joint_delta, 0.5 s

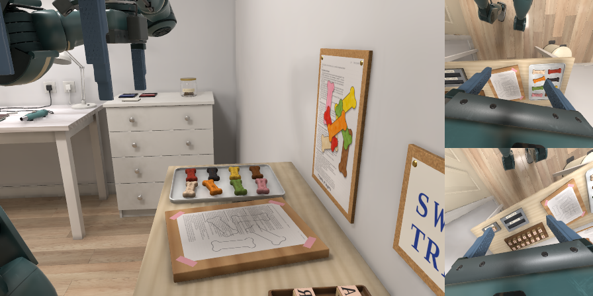R joints 125 33 -99 102 -59 94 -112, 402 -109 316, 0 0 -100, 0 100 0, 110. L joints 102 51 -76 131 -69 102 -97, 308 171 251, 0 0 -100, 0 100 0, 110. Torso joints 415. Base. Camera 599 -361 322, -21 93 -30, 98 22 -2

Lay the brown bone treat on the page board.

L454588464450416490564440 B500500500
